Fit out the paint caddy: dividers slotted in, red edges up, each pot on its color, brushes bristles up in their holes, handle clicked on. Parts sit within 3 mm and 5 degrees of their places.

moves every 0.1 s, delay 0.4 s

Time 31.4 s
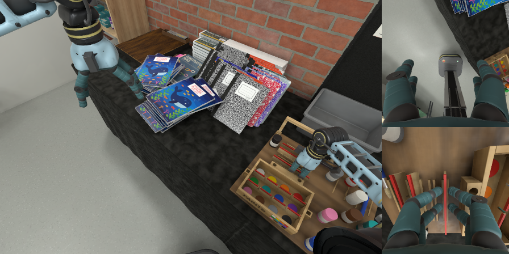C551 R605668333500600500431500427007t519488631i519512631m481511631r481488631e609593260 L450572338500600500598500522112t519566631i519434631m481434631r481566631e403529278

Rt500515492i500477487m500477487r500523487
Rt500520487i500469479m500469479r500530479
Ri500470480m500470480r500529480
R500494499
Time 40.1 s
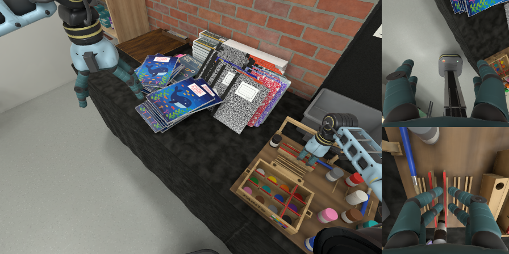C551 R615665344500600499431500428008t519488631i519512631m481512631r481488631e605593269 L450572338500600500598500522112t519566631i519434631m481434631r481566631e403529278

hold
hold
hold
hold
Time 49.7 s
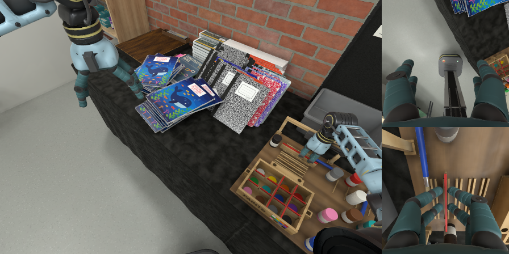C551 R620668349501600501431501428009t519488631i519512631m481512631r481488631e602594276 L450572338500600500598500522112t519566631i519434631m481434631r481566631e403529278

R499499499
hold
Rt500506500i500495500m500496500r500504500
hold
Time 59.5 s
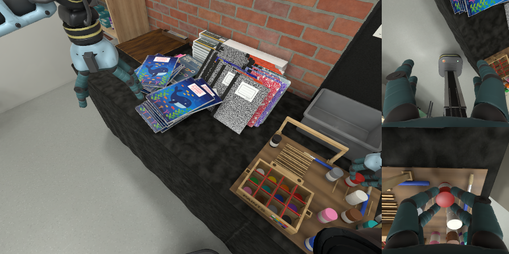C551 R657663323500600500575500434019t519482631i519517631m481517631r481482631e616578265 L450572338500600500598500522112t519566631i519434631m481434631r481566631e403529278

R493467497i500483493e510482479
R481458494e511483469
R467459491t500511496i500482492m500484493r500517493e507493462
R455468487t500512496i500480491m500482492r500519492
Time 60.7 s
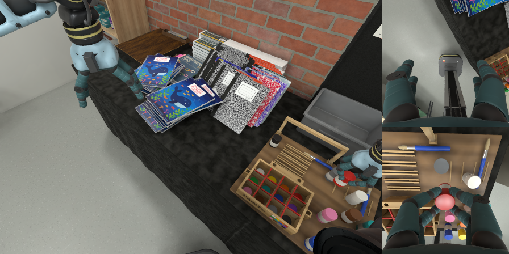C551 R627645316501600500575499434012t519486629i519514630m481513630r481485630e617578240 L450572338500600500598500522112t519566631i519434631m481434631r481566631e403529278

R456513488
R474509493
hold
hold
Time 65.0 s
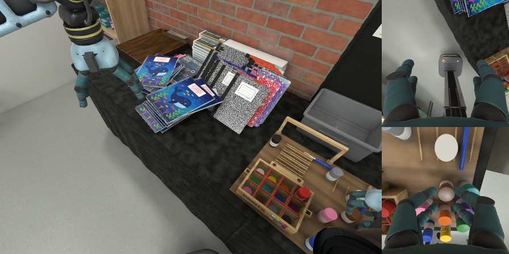C551 R635657291499600500575501434031t519476631i519524631m481524631r481477631e606587222 L450572338500600500598500522112t519566631i519434631m481434631r481566631e403529279

R500511499t500499500i500500499m500495500r500506500
Rt500501499i500497499r500502499
R499499499t500508497i500488496m500489496r500509496
R499486499t500514495i500480492m500482492r500516493
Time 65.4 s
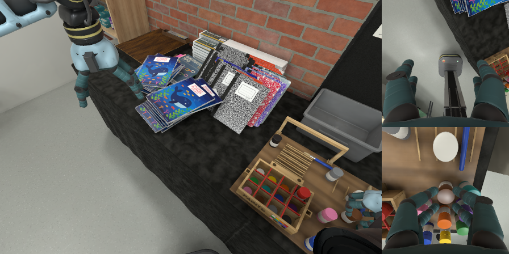C551 R636662291500600500575500434018t519483631i519518632m481517631r481482631e606588223 L450572338500600500598500522112t519566631i519434631m481434631r481566631e403529279

R497471500t500517493i500476489m500477488r500521490e496501494
R487460502m500478490e492505493
R473457505i500477489m500478489r500521490e492505493
R458466508r500521490e494504494
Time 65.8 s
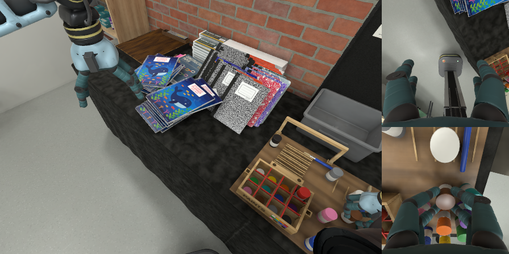C551 R636663291500600500575500434015t519484631i519516631m481515631r481485631e606588223 L450572338500600500598500522112t519566631i519434631m481434631r481566631e403529279

R446477510e495504497
R439488512e495507501
R435494513
R435498513
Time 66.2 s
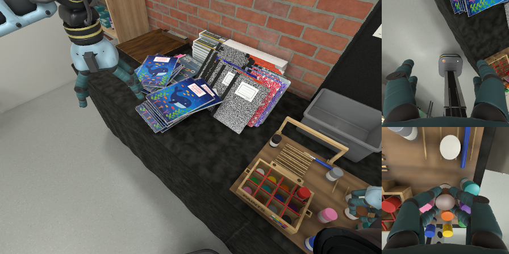C551 R630650292500600500575500434012t520486630i519514630m481513630r481486630e603589220 L450572338500600500598500522112t519566631i519434631m481434631r481566631e403529279

R435498513e503506513
R435499513
R435499512
R436499513e507508530
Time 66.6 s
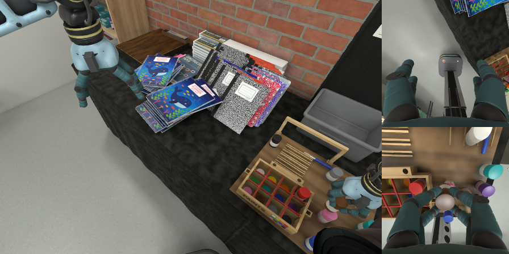C551 R609646297501600500575499434011t520487630i519514630m481513630r481486630e602592221 L450572338500600500598500522112t519566631i519434631m481434631r481566631e403529279

R436500513e514502539
R439506512e510504542
R445512510e504507540
R463511506e500506528
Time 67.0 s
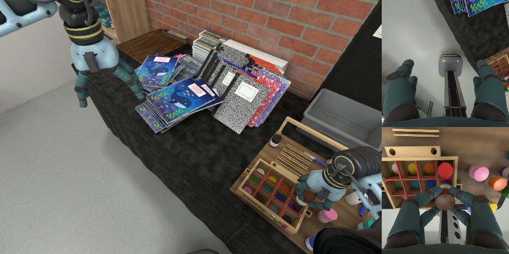C551 R586646302501600500575499434011t520487630i519514630m481513630r481486630e604595229 L450572338500600500598500522112t519566631i519434631m481434631r481566631e403529279

hold
hold
hold
R499500499
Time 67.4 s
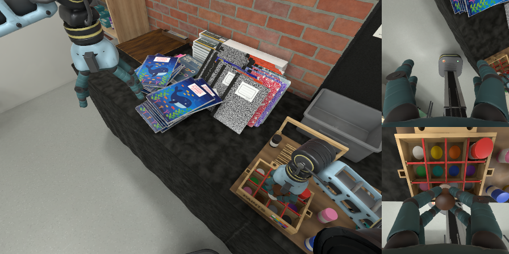C551 R566649306501600500575499434011t520487630i519514630m481513630r481486630e606596242 L450573338500600500598500522112t519566631i519434631m481434631r481566631e403529278

hold
hold
hold
hold
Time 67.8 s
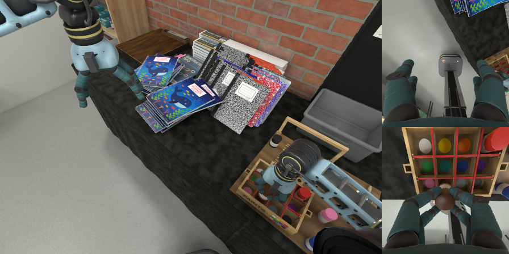C551 R563650307500600500575500434011t520487630i519514630m481513630r481486630e606596243 L450572338500600500598500522112t519566631i519434631m481434631r481566631e403529279

R500513498501500499500
R501526498
R501530498
R500525498
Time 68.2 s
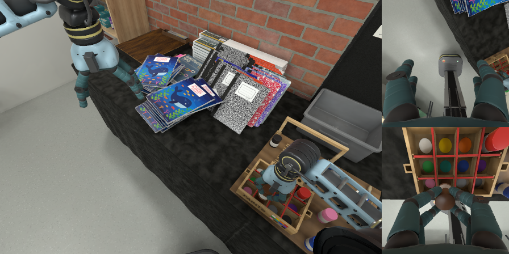C551 R563650307500600500575500434011t520487630i519514630m481513630r481486630e606596243 L451573338500600500598500522112t519566631i519434631m481434631r481566631e403529278

R499517498
R500510499
hold
R500501499
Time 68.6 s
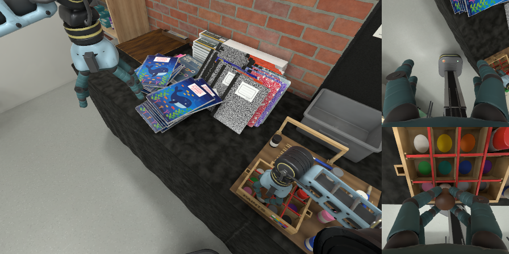C551 R563659306501600500575499434011t520487630i519514630m481513630r481486630e605597243 L450573338500600500598500522112t519566631i519434631m481434631r481566631e403529278

hold
hold
hold
Rt499512495i500480491m500481491r500519491
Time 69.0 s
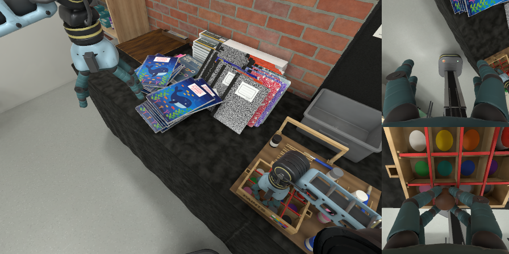C551 R563662306501600501575500434011t520487630i519514630m481513630r481486630e605598242 L450573338500600500598500522112t519566631i519434631m481434631r481566631e403529278

Rt499503498i500491496m500492496r500508496
Rt499494501i500505500m500505500r500495500
Rt499491501i500509501m500510501r500491501
Rt499491501i500510501m500510501r500491501
Rt499493501i500508501r500492501
Rt500498500i500503500m500503500r500497500
hold
R499491499t500501500r500501500
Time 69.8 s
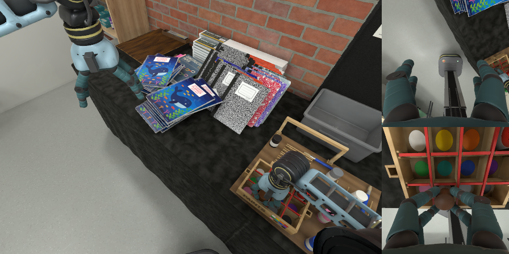C551 R563662306501600501575500434024t519479631i519519631m481520631r481480630e605598242 L450573338500600500598500522112t519566631i519434631m481434631r481566631e403529279

R499477499
R509470494500497499500e509490495
R527476485500493499500e515478480
R543487476499489500500e516469465
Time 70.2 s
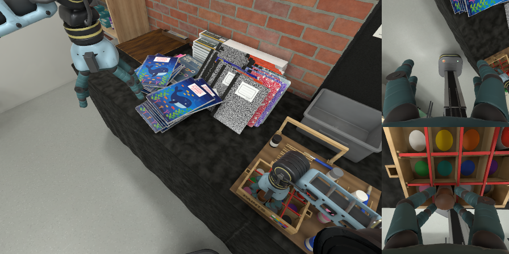C551 R563662306501600501575500434032t519476631i519524631m481524631r481476631e605598242 L450573338500600500598500522112t519566631i519434631m481434631r481566631e403529279

R552494471499487500500e512465456
R555498470500486500500e501472452
R555499470500486500500e486485449
R556499470500486499500e474497450
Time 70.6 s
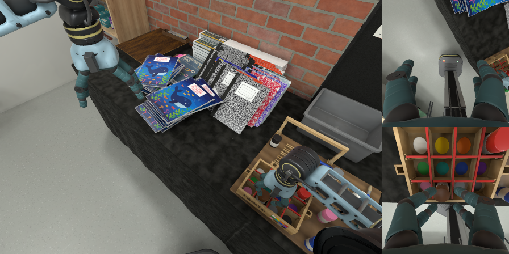C551 R569653303501600501578500437032t519476631i519524631m481524631r481476631e609591236 L451572338500600500598500522112t519566631i519434631m481434631r481566631e403529278

R556499470500486499500e468505457
R557500469500485499500e466509465
R557501469499485499500e468512474
R555506469499486499500e470515484
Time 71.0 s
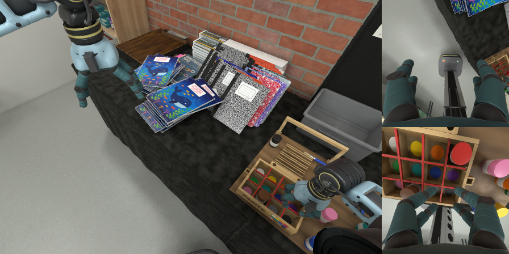C551 R588652294500600501588501452032t519476631i519524631m481524631r481476631e606584218 L450572338500600500598500522112t519566631i519434631m481434631r481566631e403529279

R551514471499486499500e472520493
R539517477500489499500e479518498
R521512486500493499500e488512501
Re495506501
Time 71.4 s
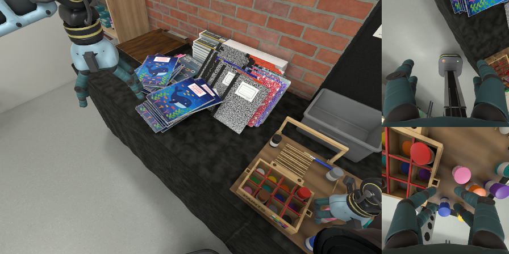C551 R609652284500600501595501468032t519476631i519524631m481524631r481476631e595588208 L450572338500600500598500522112t519566631i519434631m481434631r481566631e403529279

hold
hold
hold
R501511498t500511500i500489500m500489500r500511500
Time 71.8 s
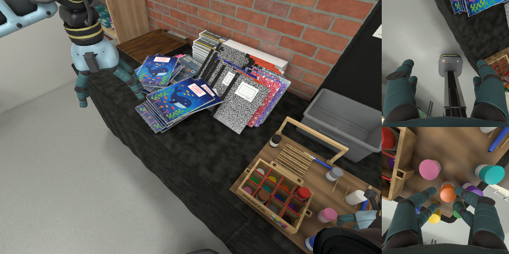C551 R621657277500600501598500480032t519476631i519524631m481524631r481476631e589592207 L450572338500600500598500522112t519566631i519434631m481434631r481566631e403529279

R502521497t500504499i500494499m500494499r500506499
R501520498t500504500i500497500m500497500r500503500
R500512498m500496500r500505500
Rt500499500r500504500
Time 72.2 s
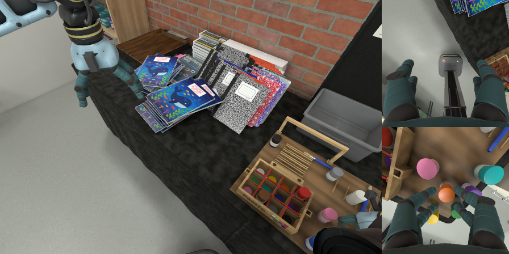C551 R621657277500600500598500480031t519477631i519523631m481524631r481477631e589593207 L450572338500600500598500522112t519566631i519434631m481434631r481566631e403529279

R499499499t500499500m500496500r500504500
R499487500500501500500t500504499i500495499m500497499r500504499
R498474501500503500500t500509497i500488496m500489496r500511496e501497499
R494461507500507500500t500513495i500482493m500483492r500517492e503498501
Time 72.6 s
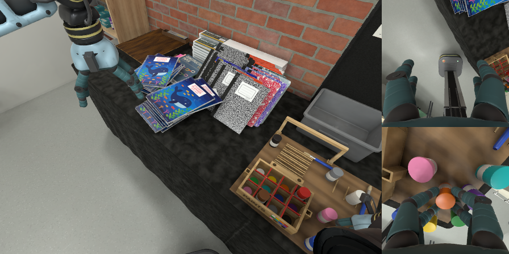C551 R622663276500600500598500480020t519482631i519519631m481517631r481484631e589593208 L450572338500600500598500522112t519566631i519434631m481434631r481566631e403529279

R487454515500511500500i500482493m500483492r500517492e505502506
R479456526500513500500t500512495i500481491m500481491r500518491e509507516
R473463535499513500500t500513495i500478490m500480490r500520490e513512525
R469473541499513500500t500514495m500479490r500521490e516514533
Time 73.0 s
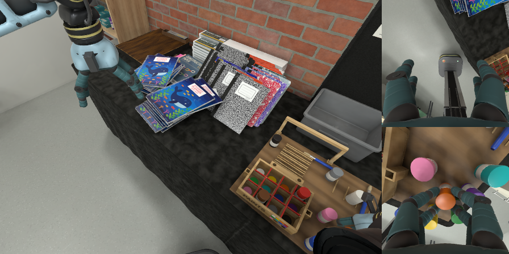C551 R621658277500600500597500478017t519484630i519517631m481515631r481486631e589593208 L450572338500600500598500522112t519566631i519434631m481434631r481566631e403529279

R467482543500513500500i500478490e524506535
R465489545500513500500m500481491r500519491e532495537
R463494546501513501500e537488541
R463500546501513501500e534487547
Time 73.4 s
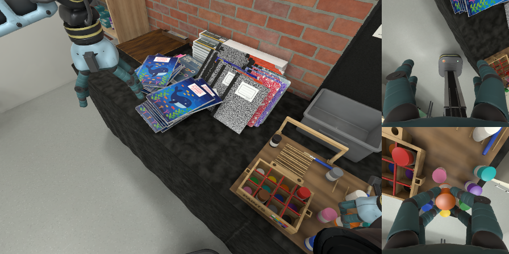C551 R614644287501600500593499463015t519485630i519516630m481513630r481488630e593596215 L450573338500600500598500522112t519566631i519434631m481434631r481566631e403529279

R464508545501514501500e526491549
R469521538500514501500
R476530529501513500500
R486525517
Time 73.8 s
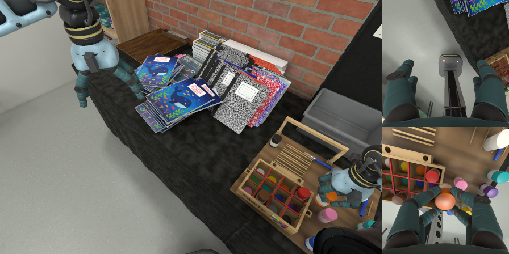C551 R601640303501600500586499449015t520485630i519516630m481512630r481488630e605594230 L450572338500600500598500522112t519566631i519434631m481434631r481566631e403529279

R493513507t498513494i501477489
R497503500501501501500
R499500499
hold
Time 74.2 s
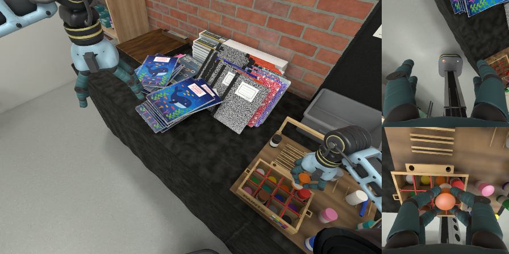C551 R591648316501600499576498435015t520485630i519516630m481512630r481488630e608594242 L450573338500600500598500522112t519566631i519434631m481434631r481566631e403529278

R499502499
R498514498502500500500
R498526497502500499500
R498529498502500499500
